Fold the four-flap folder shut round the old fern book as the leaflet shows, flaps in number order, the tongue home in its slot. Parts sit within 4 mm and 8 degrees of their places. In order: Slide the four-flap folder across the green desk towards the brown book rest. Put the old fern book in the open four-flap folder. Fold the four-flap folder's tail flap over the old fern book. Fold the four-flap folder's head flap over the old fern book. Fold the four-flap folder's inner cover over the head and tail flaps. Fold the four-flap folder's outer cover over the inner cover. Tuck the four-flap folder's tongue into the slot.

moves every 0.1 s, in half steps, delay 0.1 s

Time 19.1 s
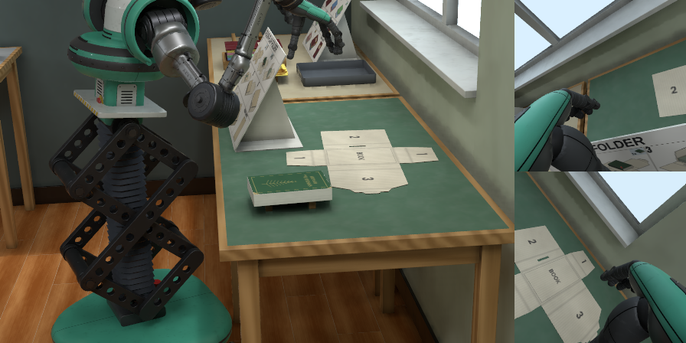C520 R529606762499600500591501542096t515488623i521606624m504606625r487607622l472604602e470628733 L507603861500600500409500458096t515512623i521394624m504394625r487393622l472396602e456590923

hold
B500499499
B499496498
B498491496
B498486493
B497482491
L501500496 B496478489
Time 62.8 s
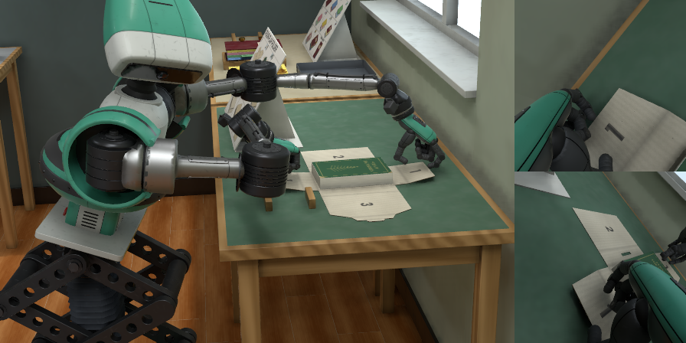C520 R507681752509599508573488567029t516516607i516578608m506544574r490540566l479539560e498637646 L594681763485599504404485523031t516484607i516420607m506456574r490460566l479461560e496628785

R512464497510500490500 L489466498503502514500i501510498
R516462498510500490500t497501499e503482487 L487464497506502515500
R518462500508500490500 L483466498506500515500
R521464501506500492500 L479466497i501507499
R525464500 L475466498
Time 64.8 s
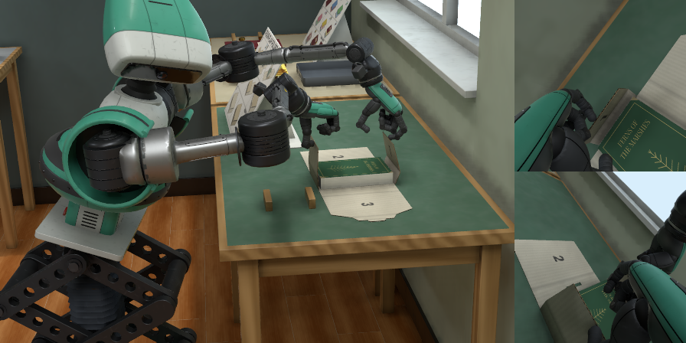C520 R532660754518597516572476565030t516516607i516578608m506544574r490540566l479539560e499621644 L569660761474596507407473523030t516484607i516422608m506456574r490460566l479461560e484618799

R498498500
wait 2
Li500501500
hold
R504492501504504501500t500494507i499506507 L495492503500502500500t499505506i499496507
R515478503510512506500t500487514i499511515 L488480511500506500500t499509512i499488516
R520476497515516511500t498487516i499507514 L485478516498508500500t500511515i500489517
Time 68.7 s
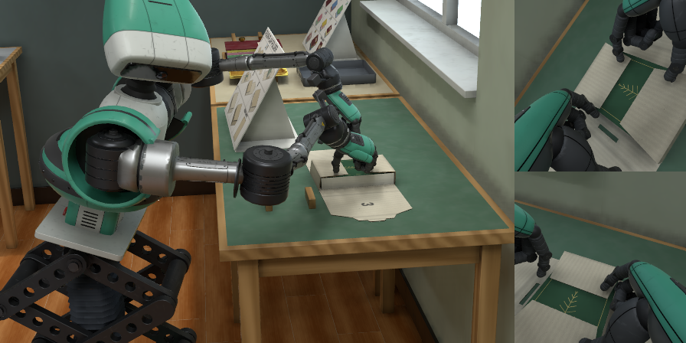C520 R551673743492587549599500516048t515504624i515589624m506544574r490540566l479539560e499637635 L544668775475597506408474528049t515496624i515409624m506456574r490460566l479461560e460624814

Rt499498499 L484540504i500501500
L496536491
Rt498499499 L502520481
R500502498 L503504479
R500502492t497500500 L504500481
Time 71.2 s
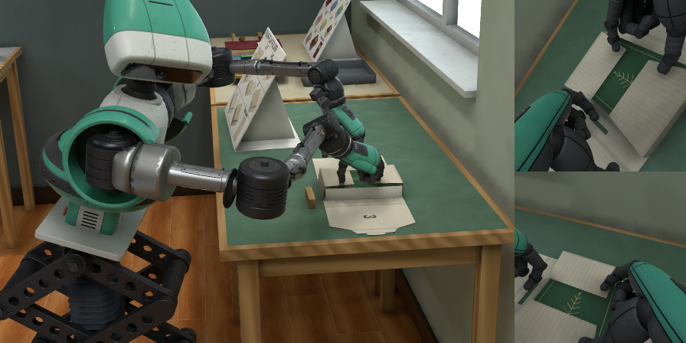C520 R553673725497587550600500506047t515505624i515589625m506544574r490540566l479539560e497637619 L546670757474596509409473531037t516490618i516419614m506456574r490460566l479461560e468624810

L507484539501466496500t499501497i499500498m501500500r500500501l501500500
L509496541503462495500t499500499i499500499m500500501r500500501
Rt497498500 L511500539503462495500t500491496i502511493m500500498r500500499l500500499
L511500539503462495500t499501498i500499498m499500500r500500499l500500501
L509502537503462495500t500500501i500500499l499500500
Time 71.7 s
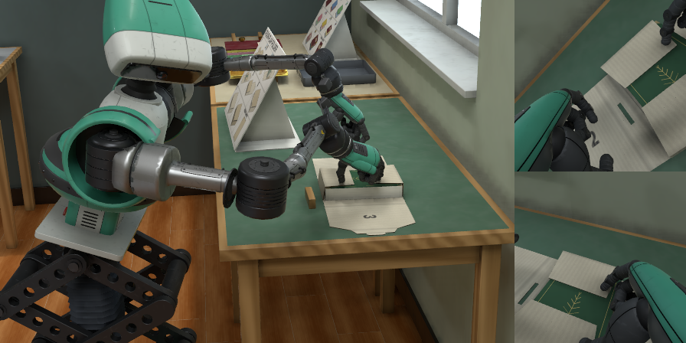C520 R553673725497587550600500506047t515504624i515589624m506544574r490540566l479539560e497637619 L548666767477597502403477501024t516480610i516427609m506456573r490460566l479461559e464623812

L509502537503462493500t500504497i499495499m500500501r500500501l500500501
L509502537503462493500t501501497i500498499
L509502539503460495500e493494504
Ri500501501 L509502539503460495500
L511500539503462493500
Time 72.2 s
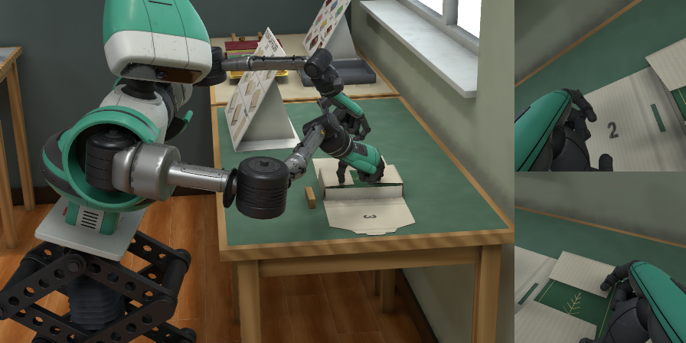C520 R553673725497587550600500506048t515504624i515589624m506544574r490540567l479539560e497637619 L550667777482598497407482467030t516484607i516422608m506456574r490460566l478461560e462623813

Rt498498500 L509502537503462493500
L509502537503462495500
L509502537501462496500
Ri500500499 L510504537503462495500
L508516535503464495500
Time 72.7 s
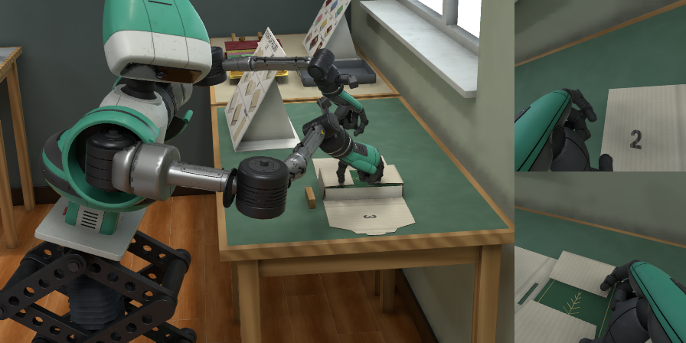C520 R553673725497587550600500506048t515504624i515590625m506544574r490540566l479539560e497637619 L553667786489599492423487437030t516484607i516422608m506456574r490460566l478461560e462623813

L508532533503466495500
Rt497498500 L506548525501474496500
L503560512
L500560502
L498552500
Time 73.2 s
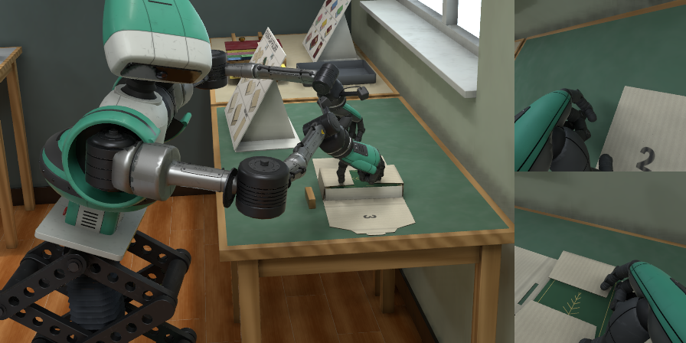C520 R553673725497587550600500506049t515503624i515590624m506544574r490540566l479539560e497637619 L554678793493599492438490422030t516484607i516422608m506456574r490460566l478461560e464625812

Rt497499499 L498538500
L500526500
L500514500
L500510498
hold
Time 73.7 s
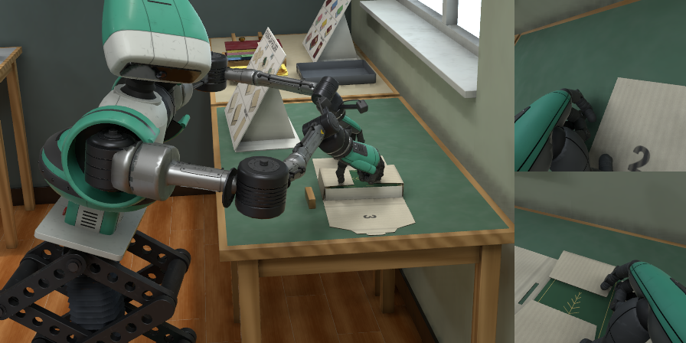C520 R553673725497587550600500506049t514504624i515590624m506544574r490540566l479539560e497637619 L554685793494600492438491422029t516484607i516423606m506456574r490460566l478461560e464627812

hold
Ri500499501 L501506494i500498503
L504504489i499498503
L503504485
L501506485e509492496
L501506485
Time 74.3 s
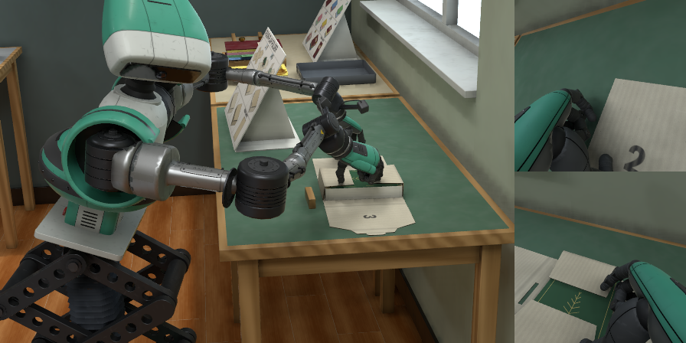C520 R553673725497587550600500506048t514503624i515590625m506544574r490540566l479539560e497637619 L555685791495600493438491422030t516484607i516421607m506456574r490460566l478461560e465627812

Ri500499499 L501506487
L500506492i500500502
Rt498500500
L499504494
L499502494
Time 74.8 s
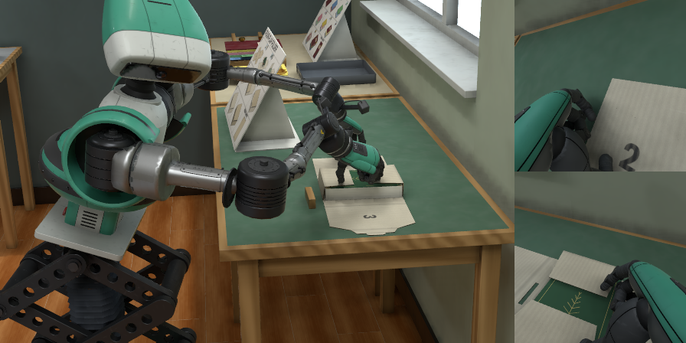C520 R553673725497587550600500506048t514504624i515589624m506544574r490540566l479539560e497637619 L555684790495600493438491422031t516484607i516421608m506456574r490460566l478461560e465626812

Ri499500500 L501500496i500502501
L501498496
L500490498497500503500i500503500
L500484498
Ri500500501 Li501504499
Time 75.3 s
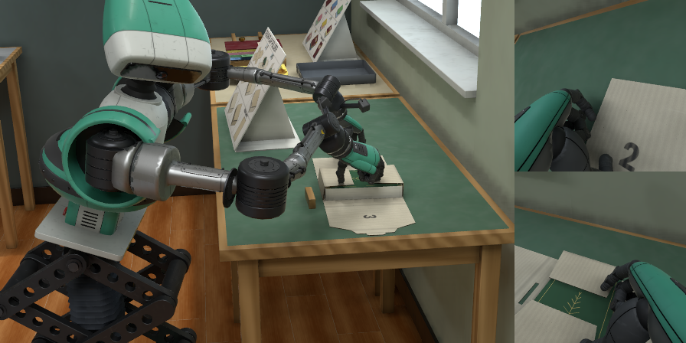C520 R553673725497587550600500506048t514503624i515589624m506544574r490540566l479539560e497637619 L555683790494599491438489422031t516484607i515420609m506456574r490460566l478461560e465626812

Rt499500501
Li501504498
Rt499501501i500501500 Li501505498
hold
Rt498501500 L500496498
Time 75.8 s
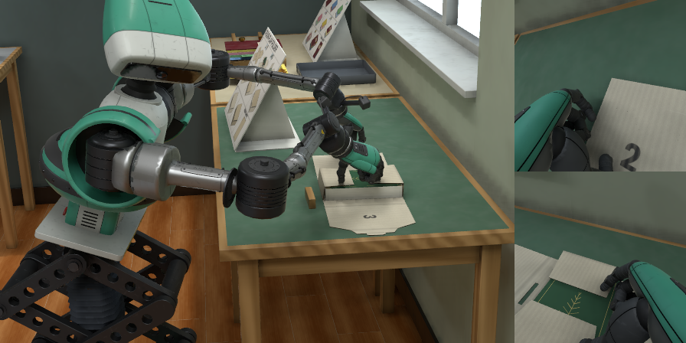C520 R553673725497587550600500506048t514504625i515589625m506544574r490540566l479539560e497637619 L555682790493599491438489422030t516484607i516421608m506456574r490460566l478461560e465625812

L501486496498502502500
L501472496
Rt498501499 L501458494497502503500i501505499
Ri500501499 L500450490495500505500
L502442483493500506500i501504499
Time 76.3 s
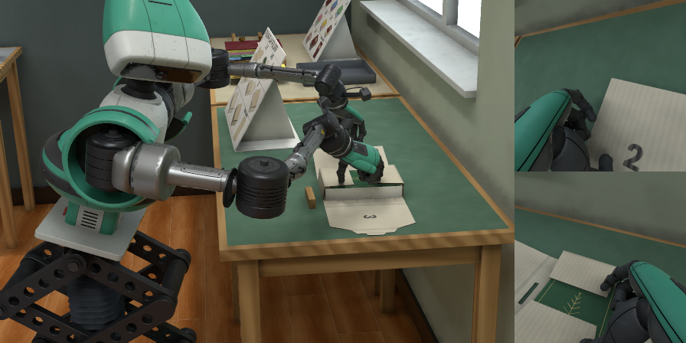C520 R553673725497587550600500506048t514504624i515590625m506544574r490540566l479539560e497637619 L555676789492599489438486423030t516484607i516423608m506456574r490460566l478461560e466625812

L503436477493500506500
L502440471491502506500
L501444469492502508500i500502499
L502446463490502510500
Ri500499500 L504442454490504510500i500501500
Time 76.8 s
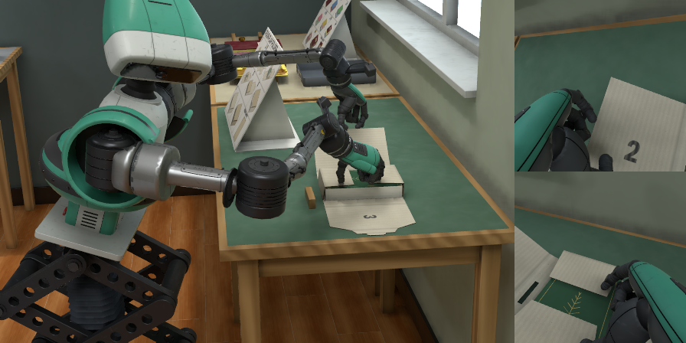C520 R553673725497587550600500506049t513504624i515590624m506544574r490540566l479539560e497637619 L555661783486597482439477424029t516484607i516424607m506456574r490460566l478461560e469621809

L503440440490506509500e533474476
Ri500499501 L502442430493506506500i500500501e531472474
L501450422497508503500e536470469
L500458420500510500500i500499500
L500472420500512500500
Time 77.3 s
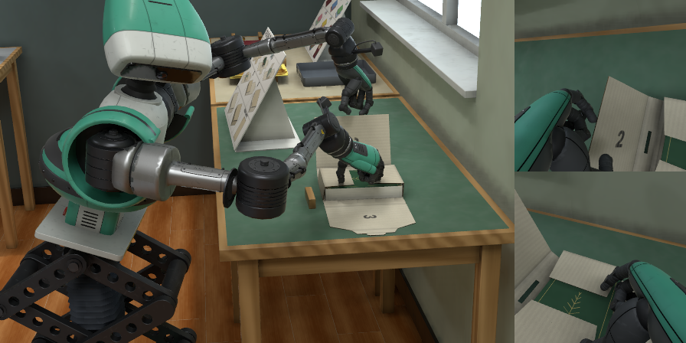C520 R553673725497587550600500506048t514504624i515590625m506544574r490540566l479539560e497637619 L555647766480595477436470429029t516484607i516424607m506456574r490460566l478461560e478615803

Rt499502500 L501484424500514500500i500499500
L499494433498518500500
L497502443498520500500
L499504467500514500500
L501502487500506500500
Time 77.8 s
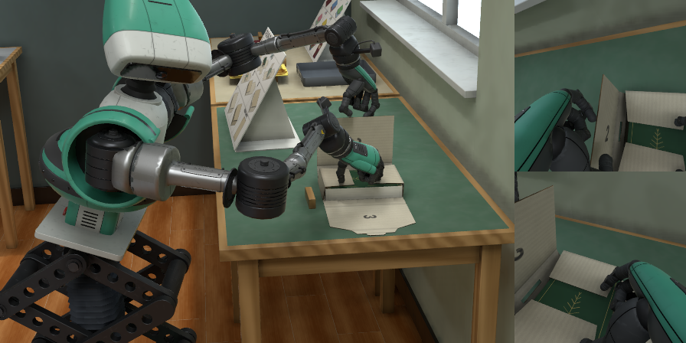C520 R553673725497587550600500506048t514504624i515590625m506544574r490540567l479539560e497637619 L555644749477595480427469439030t516484607i516423607m506456574r490460566l478461560e484613797

Li500499500
hold
Rt499501501 L498498500500502500500t499503502i499497503
L492492500500516500500t499508510i499490513
Ri501500499 L485486499500530500500t499511515i499484518
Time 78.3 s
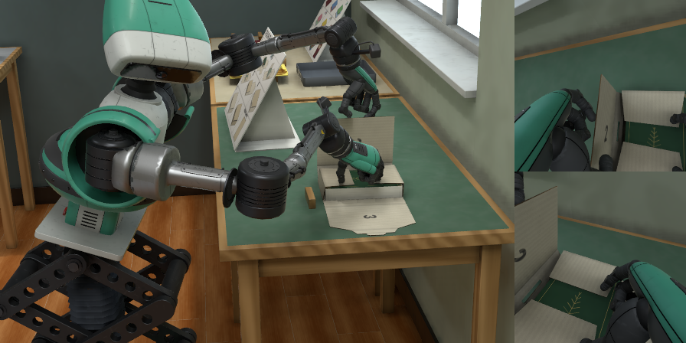C520 R553673725497587550600500506048t514504624i515590625m506544574r490540566l479539560e497637619 L554644748476595482424470443035t515487610i515418612m506456574r490460566l478461560e485613797

L486486501500538500500t500514514i501484514
L490492502500538500500t501517508i503494506
L494496499498538500500t503516502i503496500e488498511
L495496497498540500500t500510499
Rt498501499i499499500 L495496495500540500500t499505499i501497499
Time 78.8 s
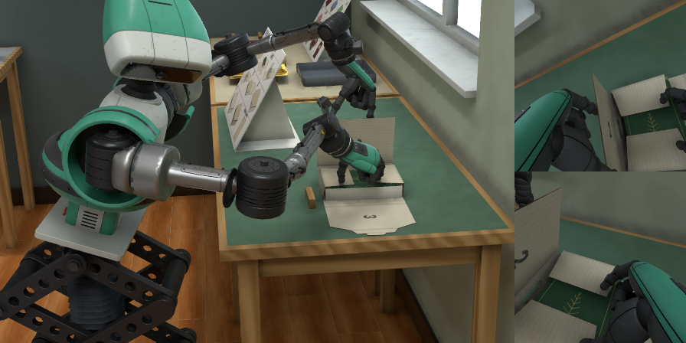C520 R553673725497587550600500506048t514504625i516590624m506544574r490540566l479539560e497637619 L552642748471595490410470468065t517509624i517402626m506456574r490460566l478461560e482613799

L495498495500538500500
L498500490500538500500
Ri499500501 L499502488498538500500i500501500
L503506485500540498500i499501500
Rt499501500 L504510489499540496500i499502500
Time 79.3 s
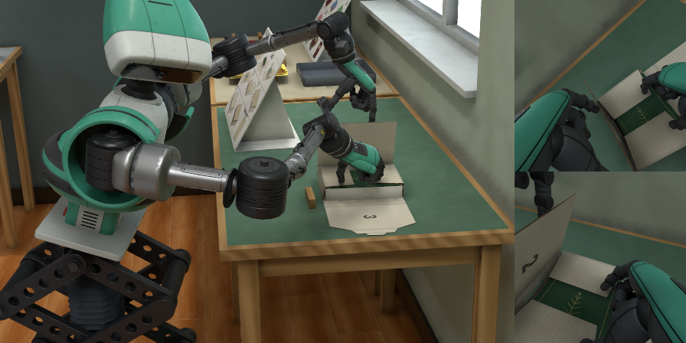C520 R553673725497587550600500506048t513504624i515589624m506544574r490540566l479539560e497637619 L551642746470595500405470501069t515512623i517400625m506456574r490460566l478461560e481614800

L505518493499538494500i499502501
L508524500496538493500i499502501
L511532514496538491500i500502501e480512519
L516540527496538491500i500502500e480516519
L519546537496538491500
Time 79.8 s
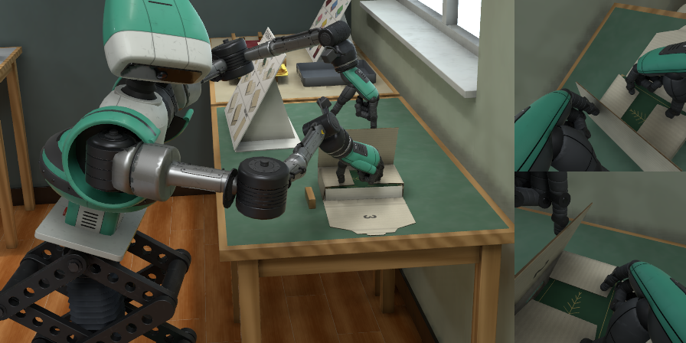C520 R553673725497587550600500506048t514504624i515589625m506544574r490540566l479539560e497637619 L554648747478597509409476534067t515512623i515403626m506456574r490460566l478461560e480617802

L522550540494540491500i500499500
L524550542491538490500
L525550539491538488500i500498500
Ri500500499 L525548537491536488500i500498499
L524544533490536490500
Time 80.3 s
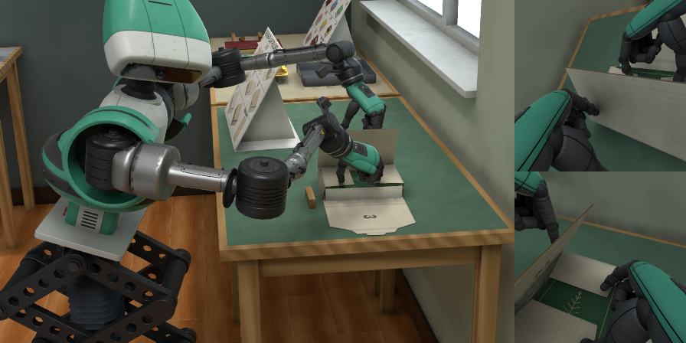C520 R553673725497587550600500506048t514504624i515589625m506544574r490540566l479539560e497637619 L561661758491599509427488567067t515512623i515403626m506456574r490460566l478461560e474624807

L519534522487534489500i501496499
L517526512485534487500i501496499
Rt499501501 L515524505485534487500
R502504500502500500500 L515524501483534489500
R506504490513498501500 L514524499486532493500
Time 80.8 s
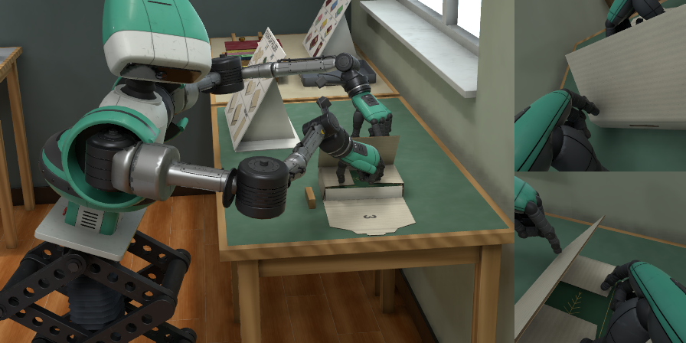C520 R553673725497587550600500506048t513504624i515590624m506544574r490540566l479539560e497637619 L565668762502600498447502585067t515512623i515403626m506456574r490460566l478461560e474628807

R509504477521498501500i500500501 L514522499487530495500
R509504461525498500500i501500501 L512520499489528496500e525508482
R505504452520500499500 L512516499491526496500i500499500
R501506452506502501500e482504457 L510512498493520497500
R498508466490504500500t501500500 L505512497496512499500
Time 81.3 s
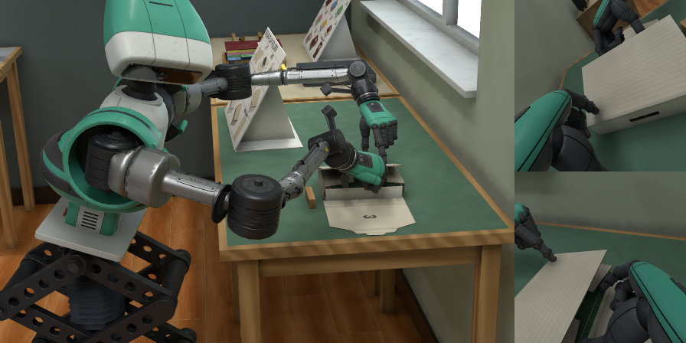C520 R555674717496578563600500507047t513505624i516589625m506544574r490540566l479539560e493642610 L568672762505599486470515594068t515512623i516401625m506456574r490460566l478461560e479632803

R498514484481504498500t502499500i499500500 L502512498500506500500i500499500
R500524500481504498500 L500512498
R500522510484504500500t501499499 L500510498i500501500
R499516515488504501500 L500510498i500501500
hold
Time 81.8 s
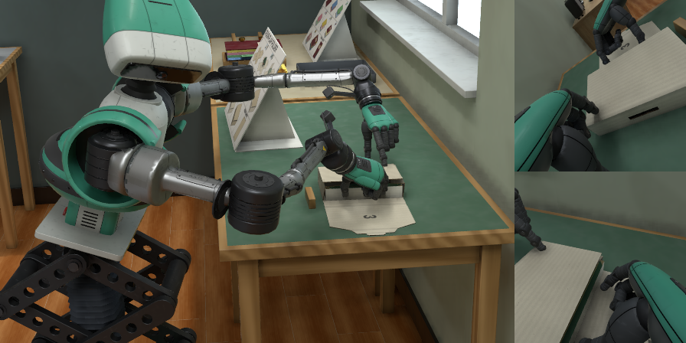C520 R554678715498586551600500503048t515504624i515589625m506544574r490540566l479539560e494640611 L569674761505599484474517595068t515512623i516401625m506456574r490460566l478461560e481633801

L498506498
hold
Li500502501
hold
Li500503501
R502502500
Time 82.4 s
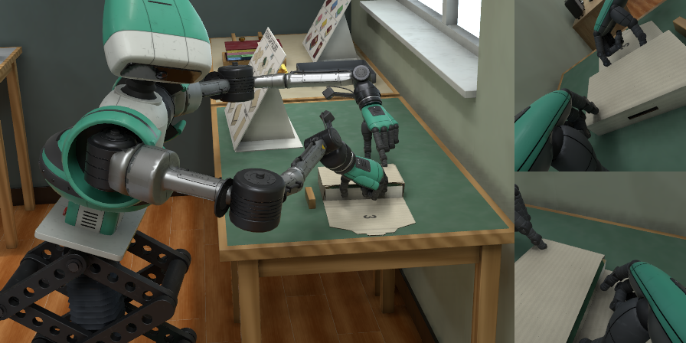C520 R554679716499587550600500503048t515504624i515589625m506544574r490540566l479539560e494640612 L569674761505599484474517595068t515512623i515401626m506456574r490460566l478461560e481633801

Li501502500
R502502500 Li501501500
hold
Li500501500
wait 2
Li500503501
hold
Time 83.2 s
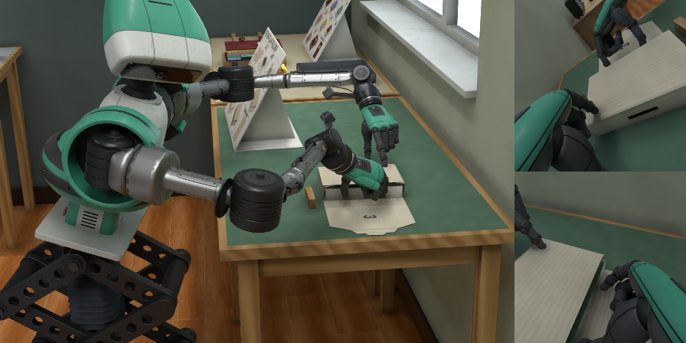C520 R555679716499587550600500503048t515504624i515589625m506544574r490540566l479539560e494640612 L569674761505599484474517595068t515512623i515401625m506456574r490460566l478461560e481633801

Li501504501
hold
Li501504501
Li500505501
hold
Li500505501
Li500505501
Li501506501
hold
Li501506502
Li501507502
hold
Li500506501
hold
Li500505501
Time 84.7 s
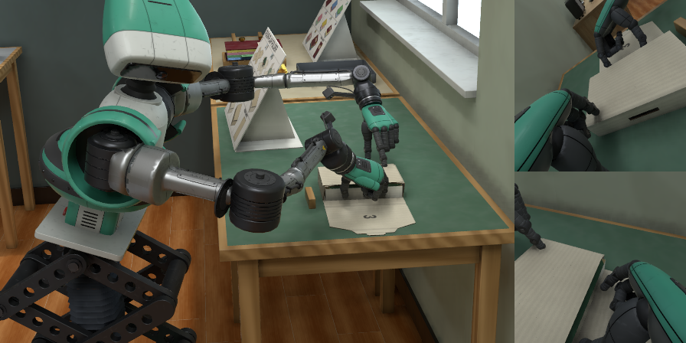C520 R555679716499587550600500503048t515504624i515589625m506544574r490540566l479539560e494640612 L569674761505598484474517595068t515512623i516402626m506456574r490460566l478461560e481633801

hold
Li501504501
hold
Li501504501
hold
Li501503501
hold
Li500503500
Li500503500
Li500502500
hold
Li500503501
hold
Li500504501
hold
Li501504501
Li501504501
hold
hold
hold
Li500505501
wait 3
R499500506500502500500
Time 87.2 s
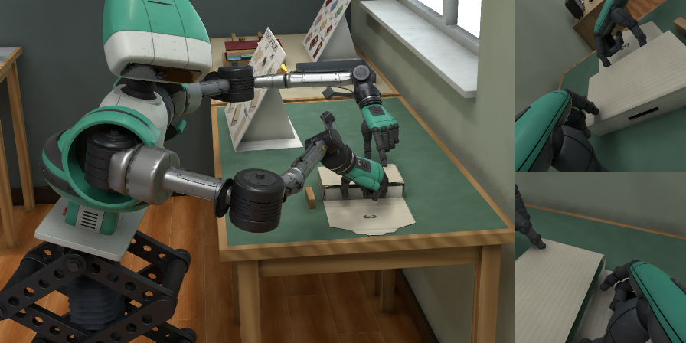C520 R555679716499587550600500503048t515504624i515589625m506544574r490540566l479539560e494640612 L569674761505599484474517595068t515512623i515402626m506456574r490460566l478461560e481633801

R501500512
R501500512 Li501505501
R500500508
R499500506
R500502508
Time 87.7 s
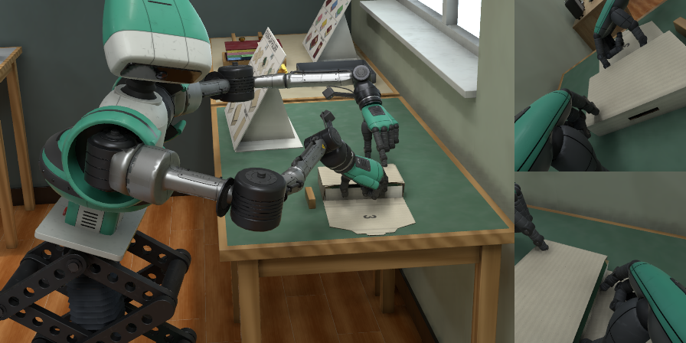C520 R555679717499587550600500502048t514504623i514590625m506544574r490540566l479539560e495640614 L569674761505599484474517595068t515512623i515402626m506456574r490460566l478461560e481633801

R500502508 Li501505501
R500500508
hold
Ri501500499 Li501506501
Rt502500500
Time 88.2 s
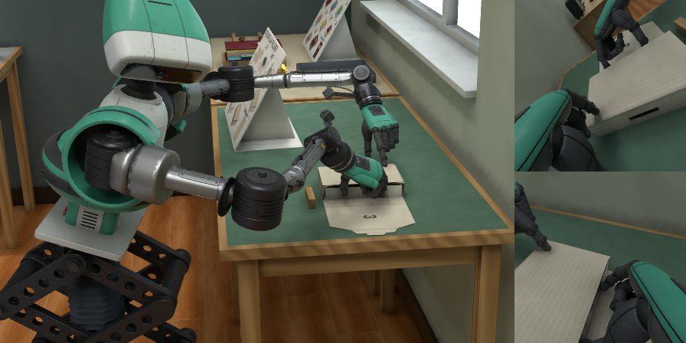C520 R555679719499587550600500502048t514504623i515589624m506544574r490540567l479539560e495640615 L569674761505598484474517595068t515512623i516403626m506456574r490460566l478461560e481633801

hold
Ri501500500
hold
Ri501500501
Rt502501501
Rt502501501
Rt503500500
Li500506502
Ri499500500
Rt502500500 Li500506501
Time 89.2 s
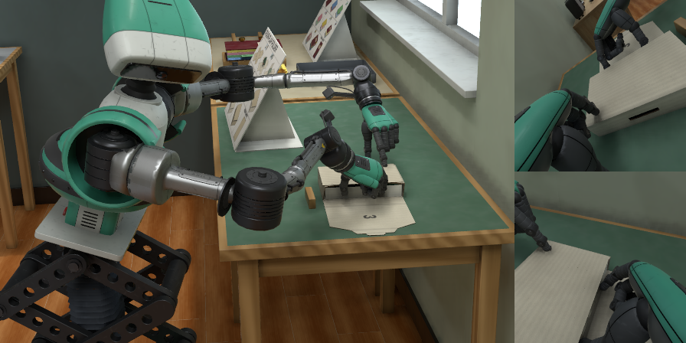C520 R555679719499587550600500502048t515504624i516590625m506544574r490540566l479539560e495640615 L569674761505598484474517595067t515512623i515403626m506456574r490460566l478461560e481633801

Rt501500500
Rt500501500 Li501504501
hold
Rt499501500 Li501504501
Rt499501500 Li501504500
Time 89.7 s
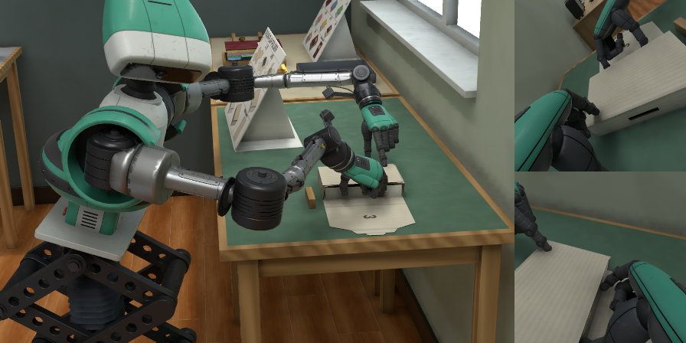C520 R555679719499587550600500502048t514504624i515590625m506544574r490540566l479539560e495640615 L569674761506598484474517595068t515512623i515403626m506456574r490460566l478461560e481633801

Rt498500500 Li501503500
Rt500500501 Li500502500
Rt501499500 Li500503501
hold
Li500504501
Rt501500500 Li501505501
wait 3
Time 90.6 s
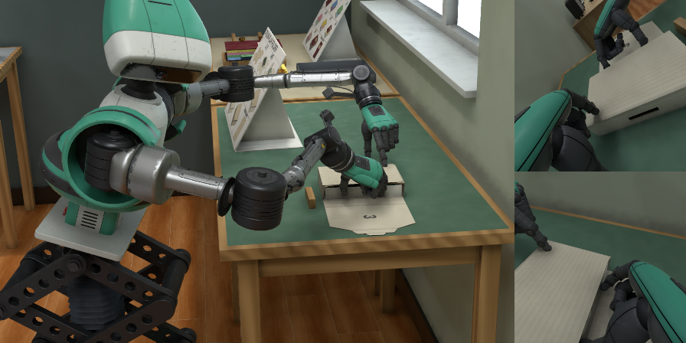C520 R555679719499587550600500502048t514504624i515590625m506544574r490540566l479539560e495640615 L569674761505598484474517595068t515512623i515403626m506456574r490460566l478461560e481633801

hold
Li500505501
hold
hold
Li501506501
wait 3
R500488463496500501500
R501476426490500500500e486472446
R502474403482500500500e482462439
R500482402472498502500e484462448
R500490403468498503500e484466457
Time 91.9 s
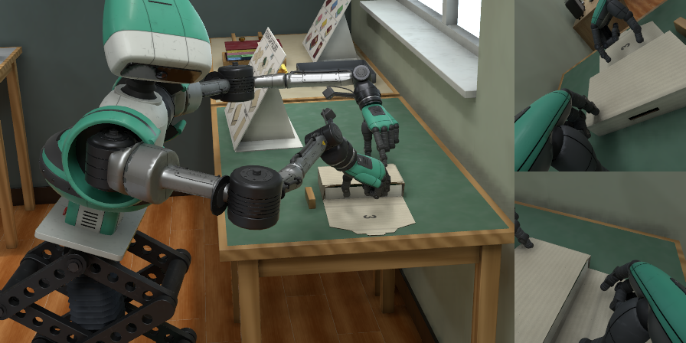C520 R555676707499590544600500502048t515504624i515590625m506544574r490540567l479539560e493636607 L569674761505598484474517595067t515512623i516403626m506456574r490460566l478461560e481633801

R502492403466498502500
R503498405466500502500
R501508405464500502500
R500516410463500500500 Li500506502
R502516418465498500500e487480478
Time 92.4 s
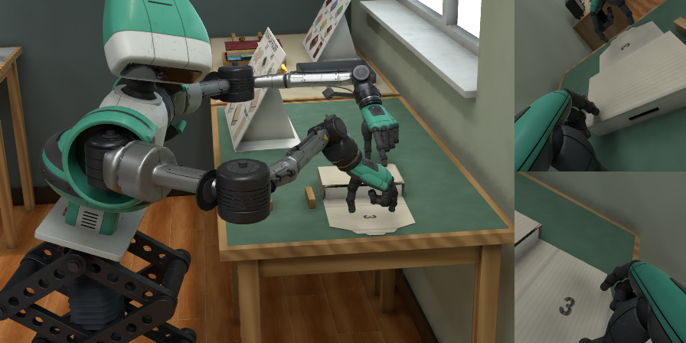C520 R555675681498599516600502502048t515504624i515590625m506544574r490540567l479539560e489629597 L569674761506598484474517595067t515512623i516403626m506456574r490460566l478461560e481633801

R501512449478498501500 Li500506501
R502504481490500500500
R500502500 Li501504501
R500500502 Li501503501
hold
